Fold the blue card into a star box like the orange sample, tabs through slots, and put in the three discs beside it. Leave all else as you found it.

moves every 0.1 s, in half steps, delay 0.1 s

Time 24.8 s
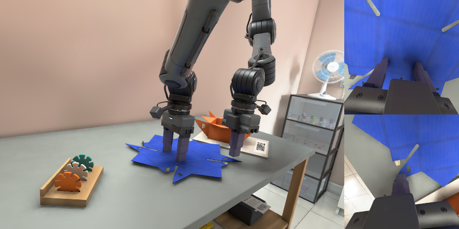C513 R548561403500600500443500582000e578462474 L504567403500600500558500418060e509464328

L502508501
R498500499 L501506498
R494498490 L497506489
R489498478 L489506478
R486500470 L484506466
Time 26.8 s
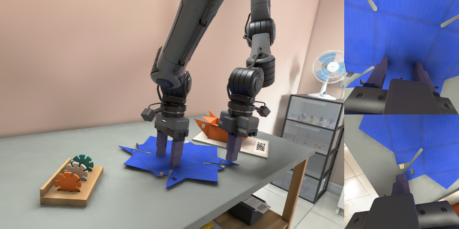C513 R544561394500600500443500582000e574464466 L499567395500600500558500418060e507463321

R502526513500502500500 L500510496
R502526508500504500500
R497520501
R496512495
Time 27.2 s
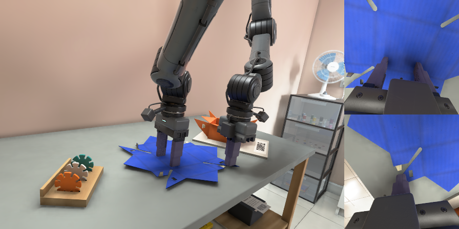C513 R544566395500600500445500583000e575464464 L499567395500600500558500418060e507463321

R493504496
R489500494
R488498493
R492494494
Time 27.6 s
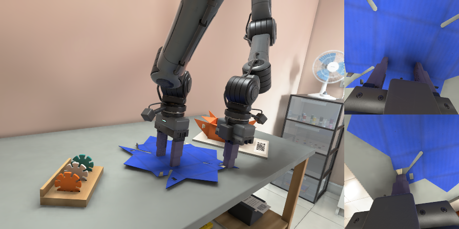C513 R542567394500600500444500583000e574464463 L499567395500600500558500418060e507463321

R494490494
R489490492 L500512496
R485490490 L500512496500500500500
R484494492
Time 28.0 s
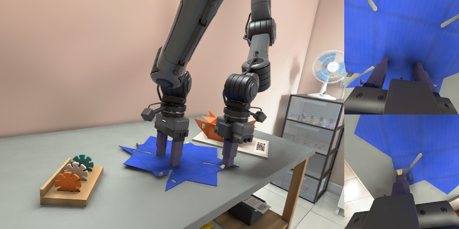C513 R540565393500600500444500583000e573464462 L499567395500600500557500418060e507463321

R489502494
R490508493
R489510492
R492508494
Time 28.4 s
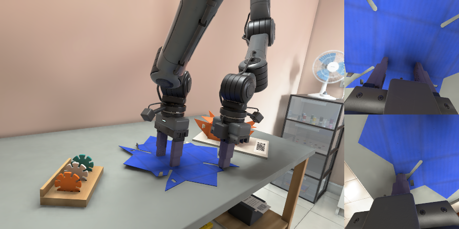C513 R538566391500600500444500583000e571465460 L499567395500600500557500418060e507463321

R496504498
hold
R499498502
R498476504
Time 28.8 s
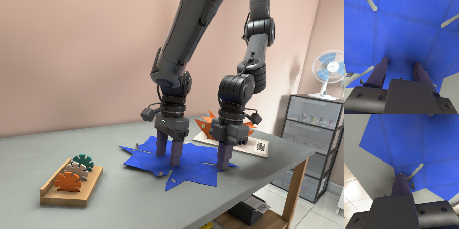C513 R537566391500600500444500583000e571465459 L499567395500600500557500418060e507463321

R493454512
R476460549
R457474586
R447488603
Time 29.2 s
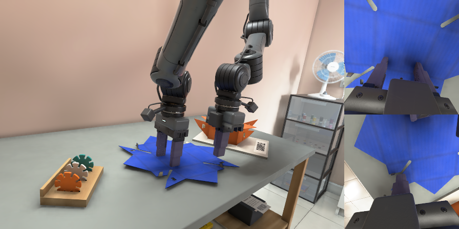C513 R532558401500600500445500583000e573464470 L499567395500600500557500418060e507463321

R447496603
R445500604
R445502607
R447508603
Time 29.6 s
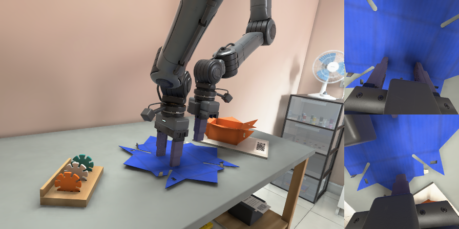C513 R520558424500600500444500583000e579460478 L499567395500600500557500418060e507463321

R450518594
R468528560
R488534523
R499532502
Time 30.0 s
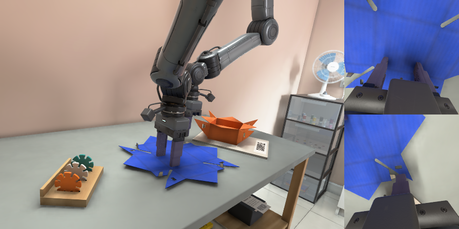C513 R513563438500600500444500583000e579461477 L499567395500600500557500418060e507463321

R501524498
R505514496
R506504492
R505498491
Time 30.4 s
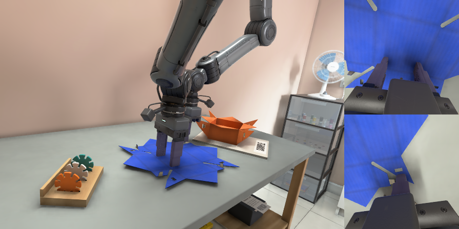C513 R513567437500600500444500583000e578461477 L499567395500600500557500418060e507463321

R506496492
R506492494
R506490494
R507490490
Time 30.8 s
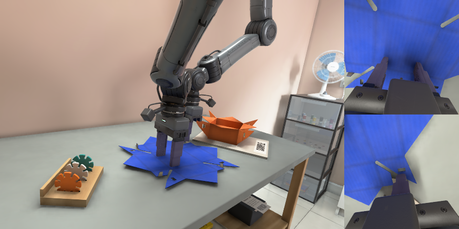C513 R514565436499600500445499583000e578461477 L499567395500600500557500418060e507463321

R511492488
R510498490
R507504490
R508508489
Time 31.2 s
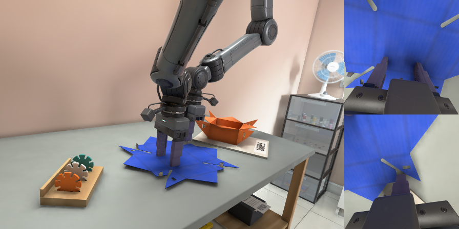C513 R516564433500600500444500583000e579461477 L499567395500600500557500418060e507463321

R508512489
R506510492
R503506495
hold
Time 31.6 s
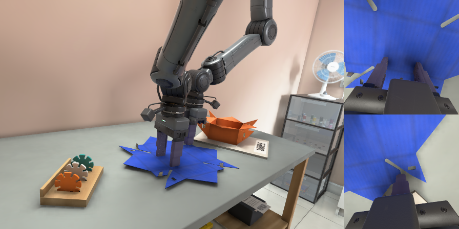C513 R517566432500600500445500583000e578461476 L499567395500600500557500418060e507463321

hold
R501476498500498500500 L501484494
R500454500500494500527 L499456488500494500510
R497452505500478500500 L501446469500478500500
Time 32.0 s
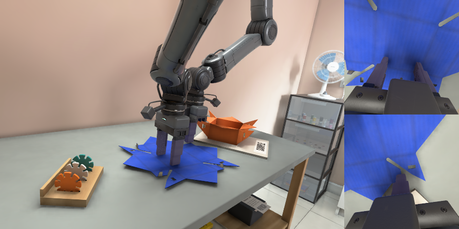C513 R517561431500600500443500582000e580460478 L499562394500600500559500419060e508462318

R491462509500458500540 L501454444500460500521
R487478511500446500540 L500474423500446500500
R487494511500440500540 L499492416500440500533
R488502514501438498540 L499502416500440500500
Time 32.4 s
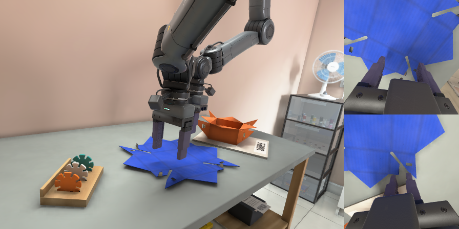C513 R514556434499600500416499554036e577459485 L499556378500600500584500447087e518458303

R490508515501442498540 L499508420499444502507
R491522509500462500540 L499520447499462502500
R495530504500482500529 L500530475500482500500
R499522502 L500520496
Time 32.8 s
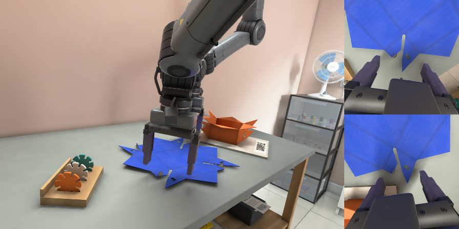C513 R513560436500600500403500526094e570460488 L499560366500600500596500474094e523455296

L500506500
hold
hold
R500516500 L499516502
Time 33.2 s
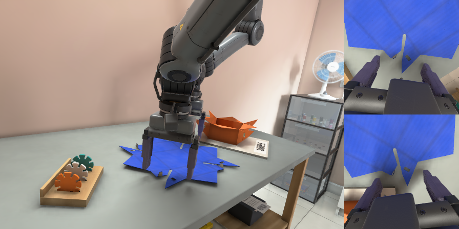C513 R513561436500600500403500526094e570460488 L499561366500600500597500474094e523455297

R499530497 L499530502
R497528496 L501528503500502500500
R497518494 L502520505
R496510491 L504510509
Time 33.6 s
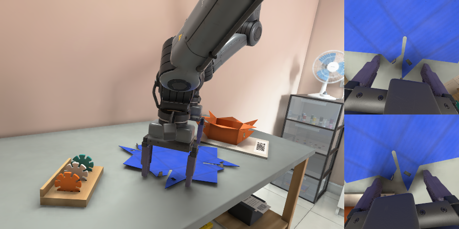C513 R512566435500600500403500526094e567461486 L499566367500600500596500473094e522456300

R495504493 L506504510
R497498494 L504498505
R496490491 L505492503
R493480487497502501500 L506482501
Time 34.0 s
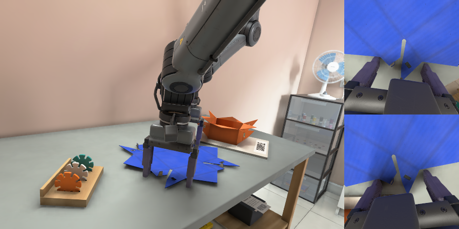C513 R512566434500600501403500526094e567462485 L500566368500600500596500474094e522457300

R491474484 L509474500
R487472482499498502500 L512472502501498498500
R484472478499494502500 L515474506501494498500
R483474477499494502500 L517476507501492498500
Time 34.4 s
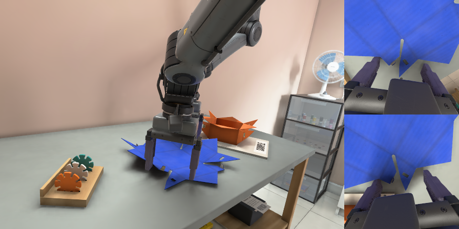C513 R510560431500600501403500523094e567462485 L501560368500600499597500477094e524455297

R483478477497494501500 L517478507503494499500
R485484481497496501500 L516484504
R490492488 L511492501500500500500
R504506505500504500500 L495506493500502500500
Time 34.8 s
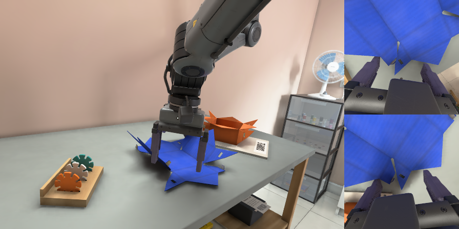C513 R507557428500600500402500519094e566462483 L504557369499600500598501480094e526454295

R517518516500506500500 L483518482501506498500
R523524521499510502500 L478524477501510498500
R520526522499510502500 L479526480500508500500
R517526516500494500500 L484526487500494500500
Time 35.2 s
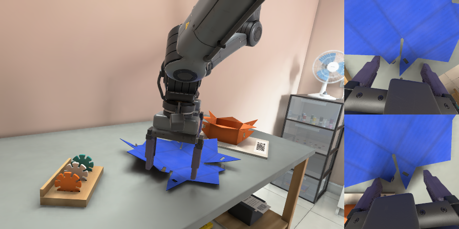C513 R511562432500600500403500525094e568461485 L500562364500600500597500475094e524454295

R511522506500478500500 L489524494500480500500
R504512502500482500500 L495514497500482500500
hold
hold
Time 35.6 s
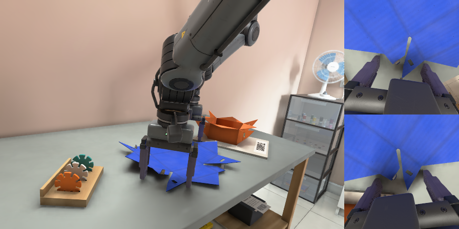C513 R513565433500600500401500515094e566461487 L499565364500600501599500486094e525455297

hold
R497508496500498500500 L503508504498498499500
R497514494500496500500 L504514509
R498510490 L501510512500498500500
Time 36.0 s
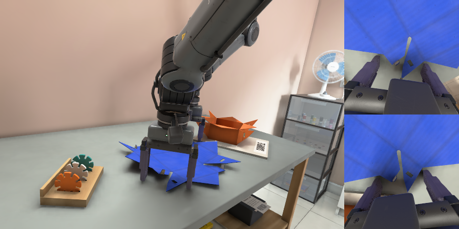C513 R512566432500600500401500513094e564462486 L499566364501600500599499486094e525456299

R501504489 L499502511
R502500492 L499496506500498500500
L497492505502496501500
L495482504502490501500
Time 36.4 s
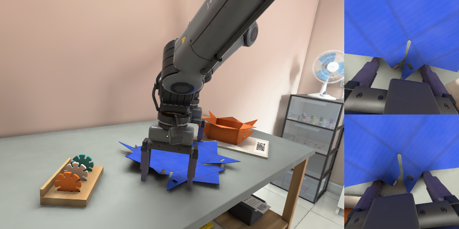C513 R512567431500600501401500514094e564462485 L499566365500600500599499488094e525456299

L494472506502486501500
L494468508502486501500
L492470511502484501493
L490474515502482501500
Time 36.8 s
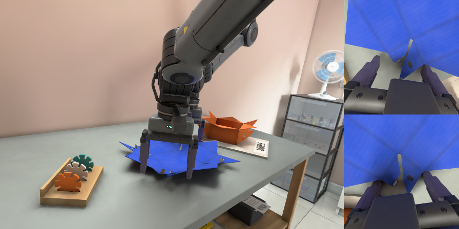C513 R512567431500600501401500514094e564462485 L498560366500600500600500497094e528455298

L488476518502480501476
L487482525502472501500
L489488526500466500461
L495492527500468500500
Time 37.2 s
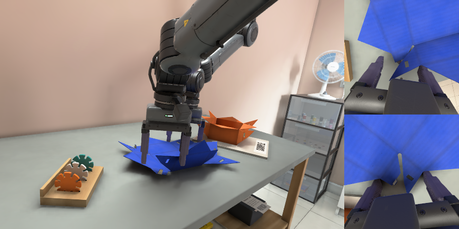C513 R512567430500600500401500513094e564462485 L495556370501600500599499516064e532457302

L501494523499474502474
L510496515499476502500
L518498505500478500481
L521500502500480500500
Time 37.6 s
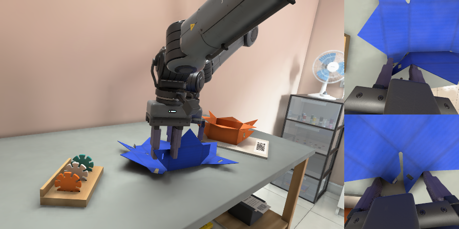C513 R512567430500600500401500513094e564462485 L497555374500600500594500535024e536458304

L520502504500480500490
L520502506502480501500
L520500509502480501500
L520500509500480500500
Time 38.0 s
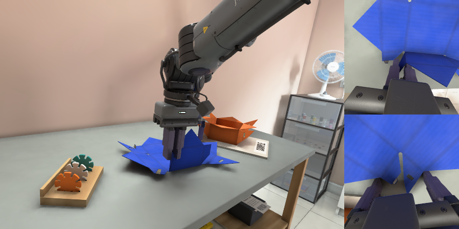C513 R512567430500600500401500513094e564462485 L502555375500600500587500549014e538457304

L517500511500482500500
L510500507500488500500
hold
hold
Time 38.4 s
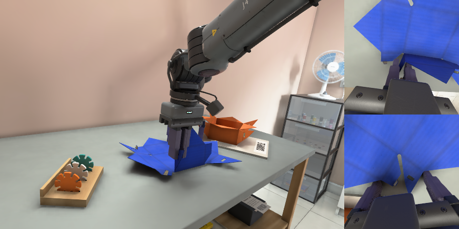C513 R512567430500600500401500513094e564462485 L504555376500600500582500557014e540457305

L500500500500500500486
hold
L500500500
hold
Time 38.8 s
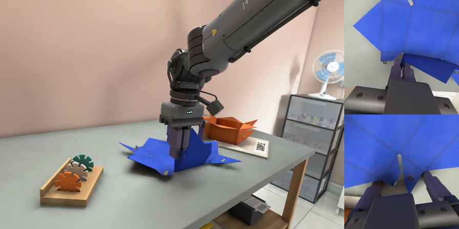C513 R512567430500600500401500513094e564462485 L504555376500600500582500557001e540457305

hold
hold
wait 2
R500498500500498500500
R501494498
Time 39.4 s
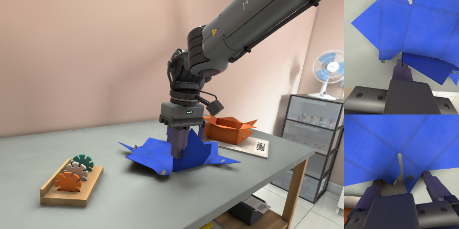C513 R512567430500600500401500512094e564462485 L504555376500600500582500557001e540457305

R503484499500492500500
R504474497500488500500
R505470496500486500500
R508470493500486500493
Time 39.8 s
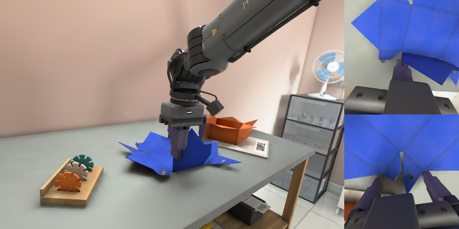C513 R513561430500600500400500505094e565461488 L504555376500600500582500557001e540457305

R511474488500484500500
R512476486500482500476
R510482481498474499500
R510490478498468499500 L500500500502500501510
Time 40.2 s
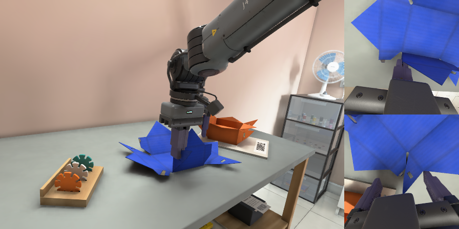C513 R515556427500600500400500490087e565460490 L504555376500600500582500557001e540457305

R505494473500468500500 L499500502502500501508
R502496476500474500481
R499498486500484500500
L500500500
